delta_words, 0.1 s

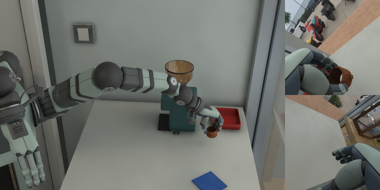R -252 588 643, 0 100 0, 54 0 -84, 81, tips 13 -10 103, 18 89 104, 3 90 105, -11 90 102. L 248 860 1135, 12 99 4, -97 13 -22, 33, tips 13 -17 104, 18 -63 106, 3 -63 105, -10 -57 102. Base. Camera 932, 0 53 85, 100 1 0

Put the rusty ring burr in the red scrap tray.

R right 1 down 1 tipaway 0 L right 17 away 28 tipaway 3 ccw 21 tipright 5 close 15t501486497i499510498m500505499r500501500 B500500500
